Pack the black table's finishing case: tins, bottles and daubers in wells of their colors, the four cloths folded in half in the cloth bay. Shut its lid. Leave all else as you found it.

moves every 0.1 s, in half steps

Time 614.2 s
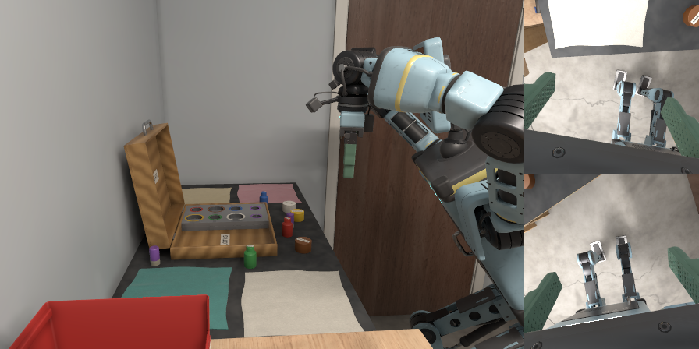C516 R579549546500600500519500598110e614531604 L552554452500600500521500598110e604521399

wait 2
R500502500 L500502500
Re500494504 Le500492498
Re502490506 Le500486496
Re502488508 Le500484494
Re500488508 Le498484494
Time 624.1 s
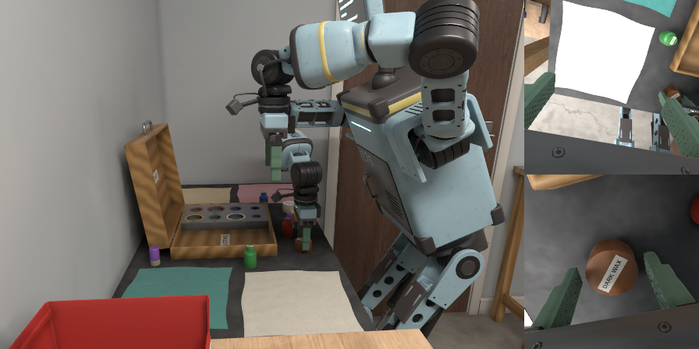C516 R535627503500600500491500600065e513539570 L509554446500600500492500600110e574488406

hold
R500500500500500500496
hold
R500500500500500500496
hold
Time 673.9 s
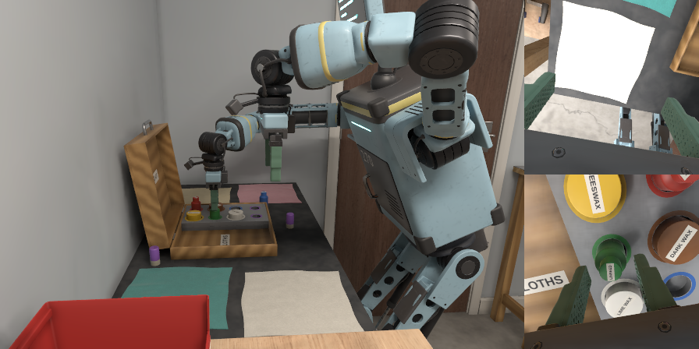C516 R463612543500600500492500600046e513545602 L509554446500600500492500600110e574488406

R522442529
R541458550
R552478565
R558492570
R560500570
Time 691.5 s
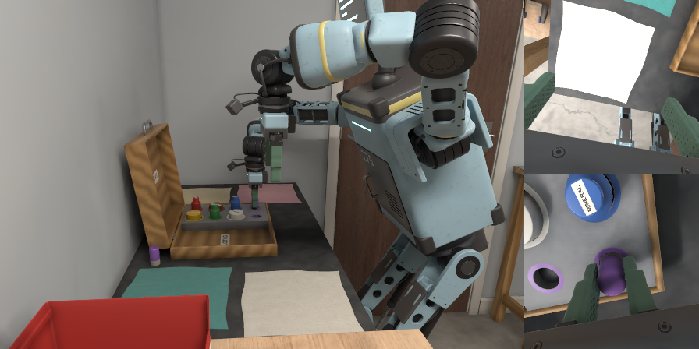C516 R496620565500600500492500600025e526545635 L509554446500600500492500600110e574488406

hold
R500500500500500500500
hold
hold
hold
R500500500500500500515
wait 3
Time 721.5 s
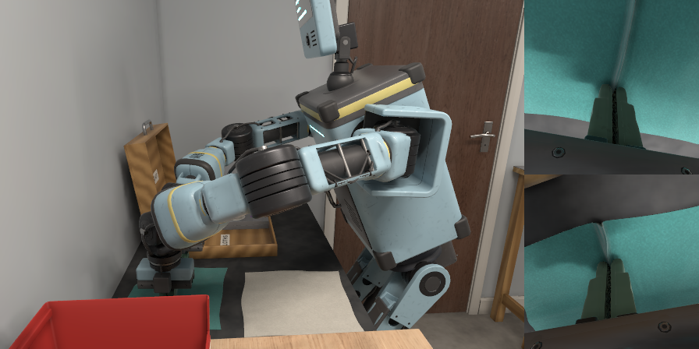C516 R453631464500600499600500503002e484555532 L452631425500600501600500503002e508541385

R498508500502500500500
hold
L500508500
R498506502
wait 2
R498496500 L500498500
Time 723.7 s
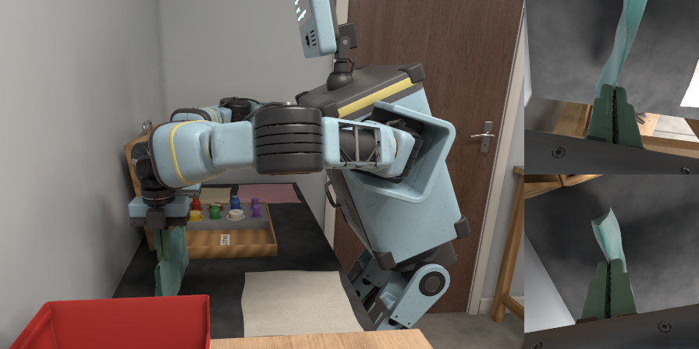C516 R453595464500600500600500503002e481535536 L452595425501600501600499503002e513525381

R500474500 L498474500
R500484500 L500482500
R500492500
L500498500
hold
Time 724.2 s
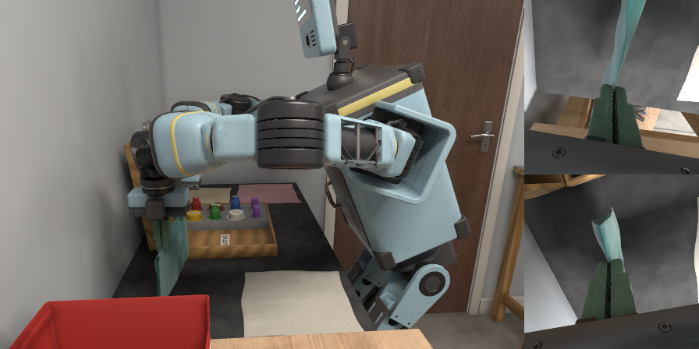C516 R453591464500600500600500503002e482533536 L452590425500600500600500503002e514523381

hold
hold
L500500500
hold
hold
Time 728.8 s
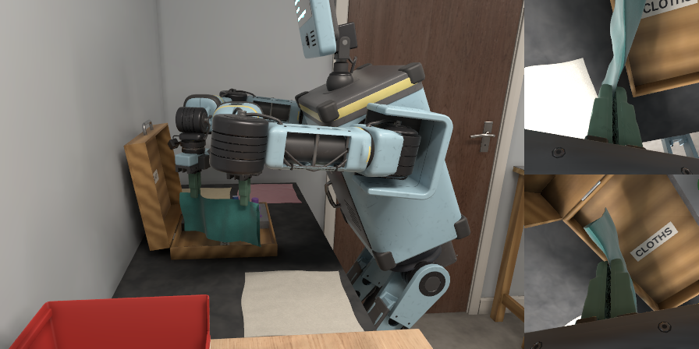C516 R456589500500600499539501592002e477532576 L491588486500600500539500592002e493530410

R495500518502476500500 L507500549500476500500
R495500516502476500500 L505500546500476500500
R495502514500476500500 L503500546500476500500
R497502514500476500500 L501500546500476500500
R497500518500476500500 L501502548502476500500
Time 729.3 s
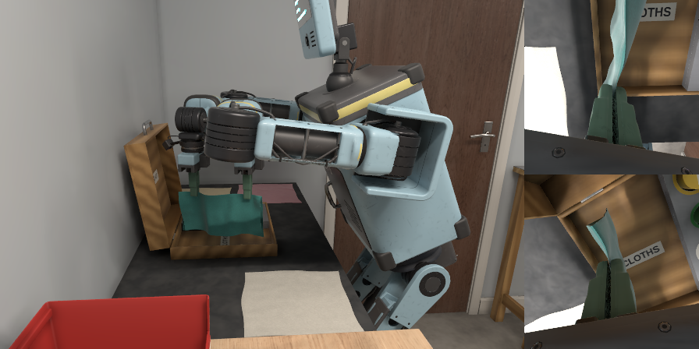C516 R455589505500600500515500599002e477533580 L492588500500600500515500599002e489529423

R498502526500478500500e505496522 L501502554502478500500
R500504542500484500500e510494541 L500504564500484500500
R499504558500488500500 L500504574500488500500
R496506564500488498500 L497506580500488500500
R496506562500488498500 L495506578500488502500e502500576
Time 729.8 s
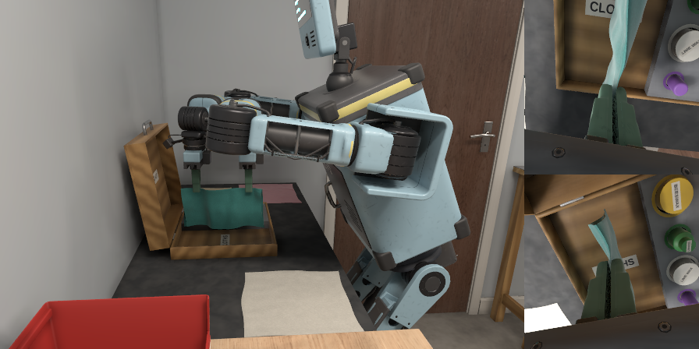C516 R454590517500600500499500600002e480533591 L492589518501600500499500600002e487530441

R497506552500490500500 L496506564500490502500e504498564
R498506540500492500500 L497504552502492500500e505500548
R498504528500494500500 L496502538502494500500
R499502518500496500500 L497502524
L499502510500498500500
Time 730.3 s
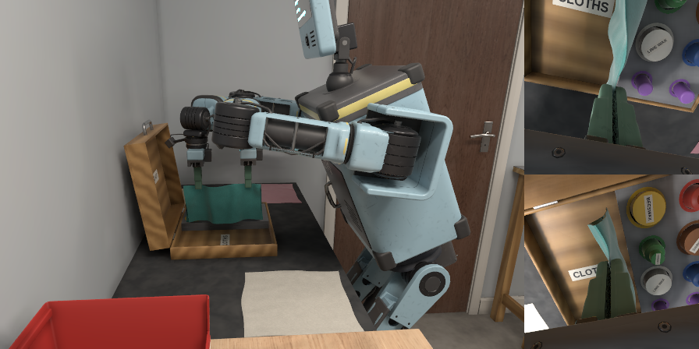C516 R453591527500600499492501600002e483534600 L491590531500600500492500600002e489530454

hold
hold
hold
hold
hold
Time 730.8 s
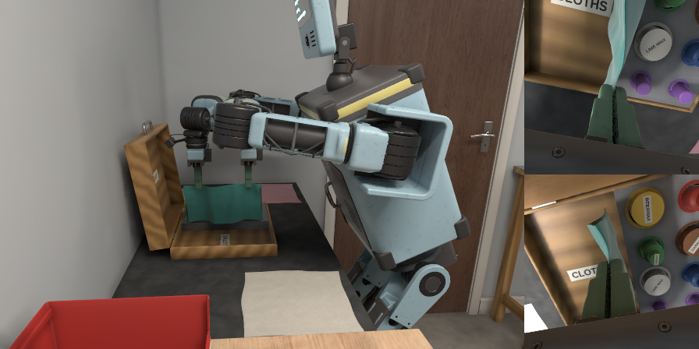C516 R453592527500600499492501600002e483534600 L491590532500600500492500600002e489530455

hold
hold
R500500500500498500500
hold
hold
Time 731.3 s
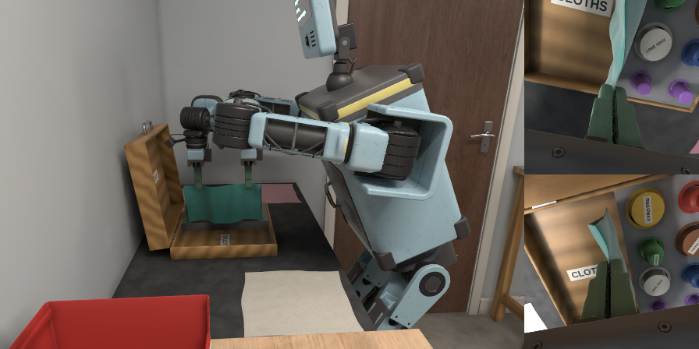C516 R453591527500600499491501600002e483534600 L491590531500600500492500600002e489530455

hold
hold
hold
hold
hold
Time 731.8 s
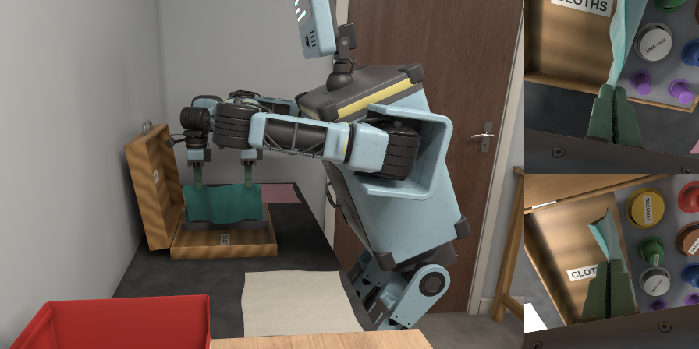C516 R453591527500600499491501600002e483534600 L491590531500600500492500600002e489530455

hold
hold
R500506500 L500508500
R500510498502500500500 L500516498
R498516498 L500522498
R498522496 L498524496
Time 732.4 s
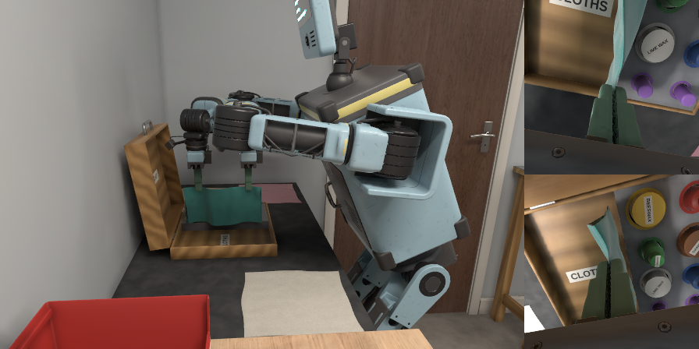C516 R453593527500600500492500600002e483535599 L491593531500600500492500600002e488532454

R500528496 L500526496
R502528496 L500528494
R500528494 L500528492
R501528490502498502500 L501528490502500502500
R501526484506498502500 L503526486504500502500
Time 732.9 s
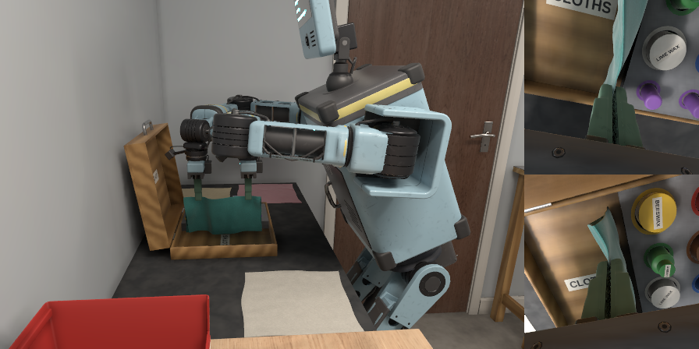C516 R453600526500600500491500600002e482538597 L491600530500600501492499600002e488536453

R501524482508500500500 L503524482508500500500
R501522480510500501500 L501522480510500499500
R501522480510500501500 L501522480510500501500
R501522480508500500500 L503520480508500500500
R501522480508500500500 L503522480508500500500
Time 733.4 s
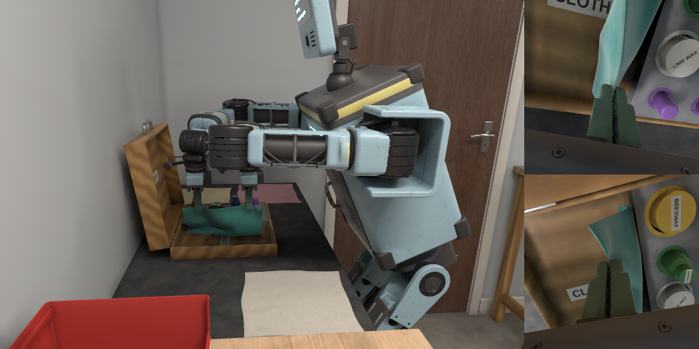C516 R453607521499600508491492599002e479541588 L491606525499600508492492599002e487540444

R503522480508500500500 L501522480508500500500e500510466
R503522480508500502500 L501522478508500500500e500508466
R501522480508500502500 L503520480510500501500
R501522480510500501500 L503522480510500501500
R501520478510500501500 L501520480510500501500
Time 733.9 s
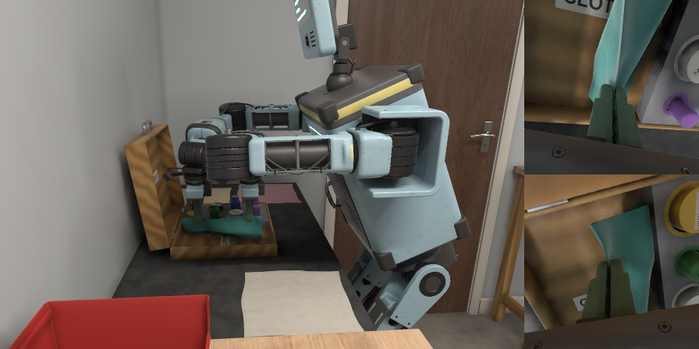C516 R454613515498599517491483598002e477543578 L492613519498599517492483598002e487544434

R501522478510500501500 L501522478510500501500
R501522480510500501500 L503522478510500501500
R501520480510500501500 L503522480510500501500
R501520480512500501500 L501520480512500501500
R501522480512498503500 L501520480512500501500
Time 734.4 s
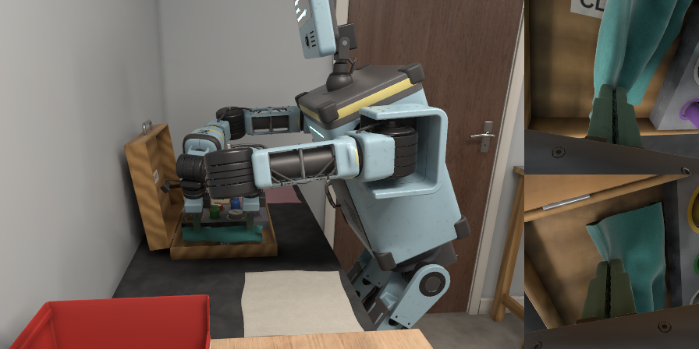C516 R454619509498596527492473596002e476546567 L492619513497596527492473596002e489550423

R503522480512498503500 L503522478512500501500
R503522480512500501500 L503522480512500501500
R501520478512500501500 L501520480512500501500
R501520480512500501500 L501520480512500501500
R501518482510500501500 L503518482510500501500
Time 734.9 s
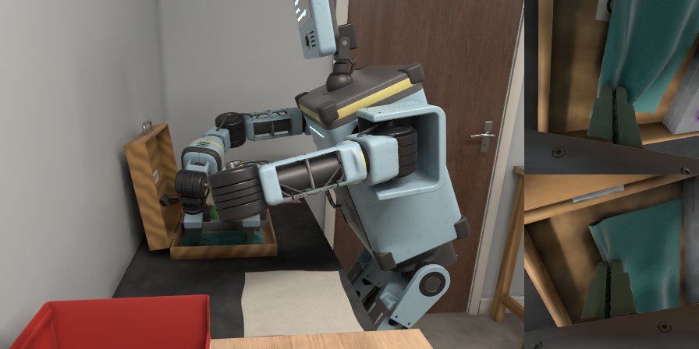C516 R455625503497593537492463592002e477550554 L493625507496593537493463592002e493556412

R501516484508500502500 L503516484508500500500
R501512488506500502500 L503512488506500500500
R500510492504500500500 L500508492506500500500e507502486
hold
R500502498502500500500 L498502500
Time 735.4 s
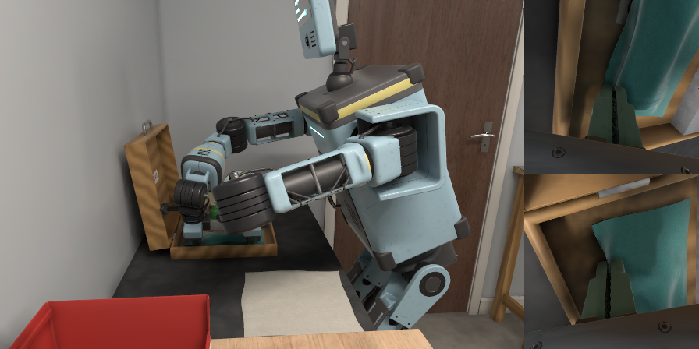C516 R455628500496591542492458590002e478553548 L493627504496591542493458590002e495558407

R500500500
hold
L500500498
R500500498 L500500496
R500500494 L500500494
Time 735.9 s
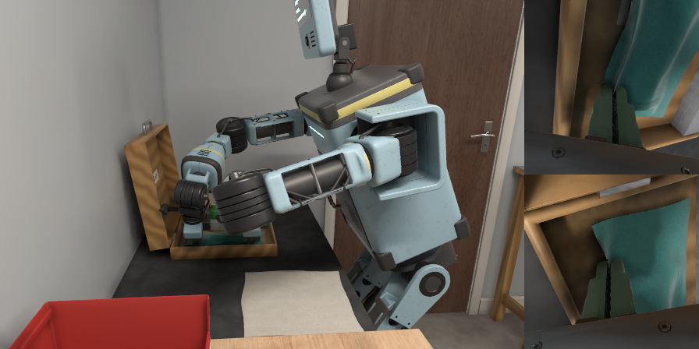C516 R455628500496590542492457590002e478553547 L493628504496591542493458590002e495558407

R500500492 L500500494
R500500494500500500513 L500500494500500500513
R500500496
hold
hold
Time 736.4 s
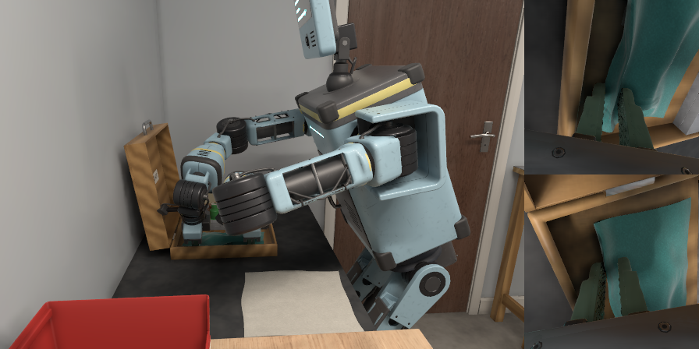C516 R455628499496590542492457590014e479553546 L493628503496591542493458590015e496558406

L500500498
R500498496 L500496498
R500494494 L500492496
R500488494 L500488494
R500484494 L500484492
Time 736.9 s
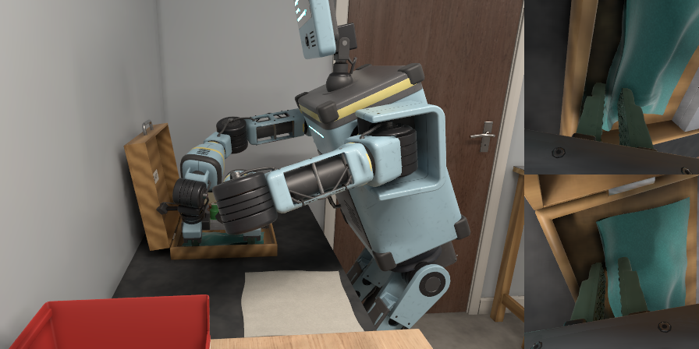C516 R455626498496590542492457590015e479552545 L493626502496591542493458590015e496557405

R503478490 L501478490
R503472486500500500505 L501472488500500500505
R501466484 L501466484
R501460482500500500511 L501462482500500500509
R501458480 L503460482
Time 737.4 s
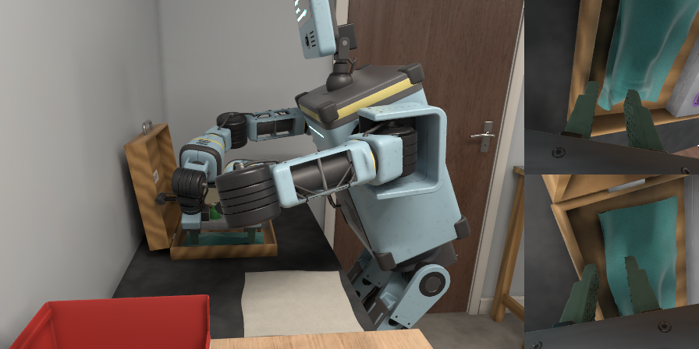C516 R456617494496591542492458590028e479548543 L494617498496591542493458590028e498552400

R501460480500500500506 L501458482500500500506e507466480
R501468486 L501468484
R501480490 L501480490
R500490496 L500492496
hold
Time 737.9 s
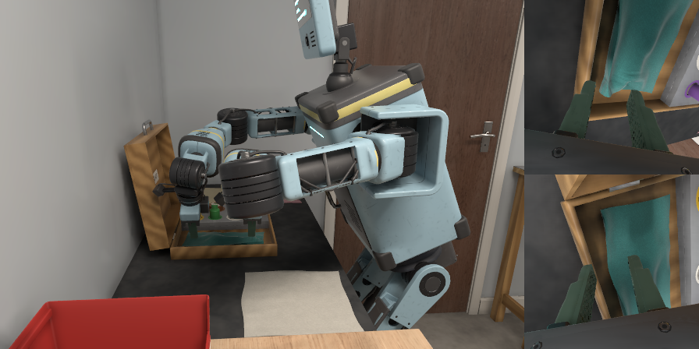C516 R456611491496591542492458590034e479544541 L494611495496591542493458590034e499546396

hold
hold
R502500498498508500500 L503500490498506500500
R504498496498514502503 L505500480498512502503
R506494494498520504500 L506500470498518504500
R508492492496524506500 L508500462496524504500
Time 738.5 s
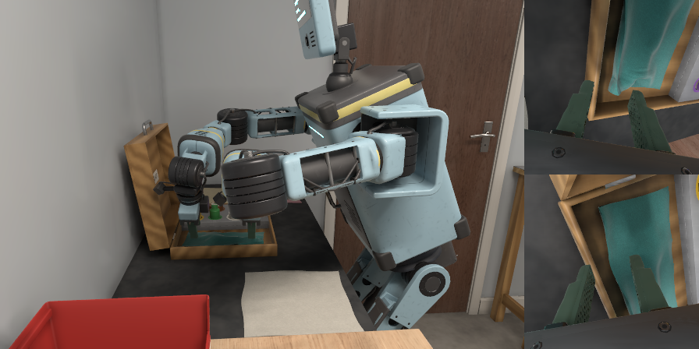C516 R457611490498591541501459591037e479544541 L495611491498591541501459591037e501545393

R508492492496528506500 L511500457496528506500
R510492493496530506503 L509498452496530506503
R514492493494530506500 L507498450496530506500
R514490493494530508500 L507500448494530508500e526482469
R515492491496532508500e500490506 L505500450494532508500
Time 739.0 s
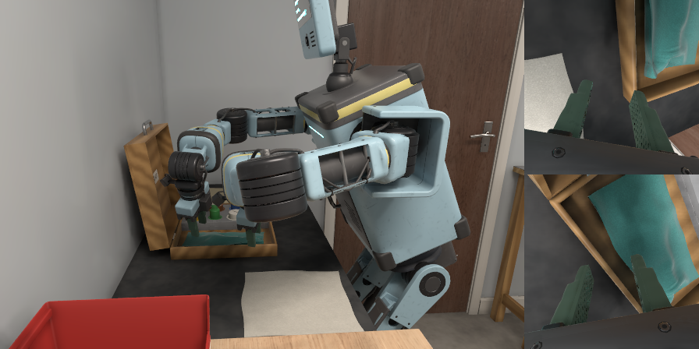C516 R460608489503593537526464590040e479544542 L497610480503593537525463589040e508542384

R517492491496532506503 L503498450496532506504
R519494491496530506500 L501500450496532506500
R521496489494532506500 L499500450494532506500
R521496489494532506500 L499500452494530508500
R521496489496530508500 L499500452494530508500
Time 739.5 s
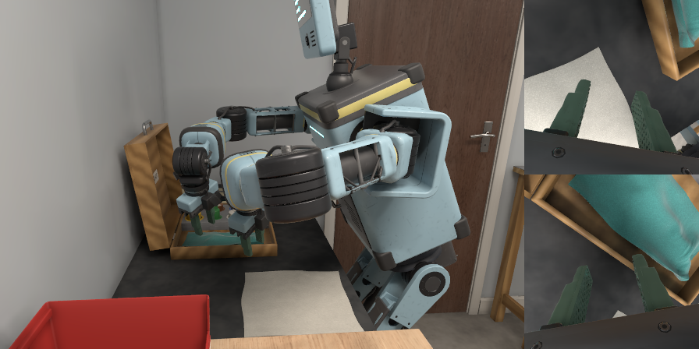C516 R465606486508595530556471578043e478543544 L497610464508595530555471578044e516540377

R523498487496530508500 L497500452496532506500
R525498485494532506500 L493500453496532506500
R525500485494532506500 L493502453494532508500
R525500485496532506500 L493502455494532508500
R527500484496530506500 L490502457494530506500e517490487
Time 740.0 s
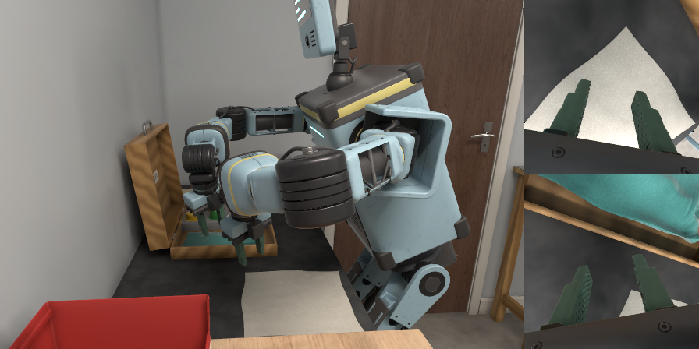C516 R471606482510597523576478561043e478543546 L496610453510597523576478561044e523539372

R527502482494530506500 L490502457494530506500e517490487
R527504482494532508500 L490502457496532508500e519496489
R527504482496532508500 L488504459496532508500e519498487
R529504480496530506500 L488504461494532506500e513496491
R529506478494530506500 L488504461494532506500
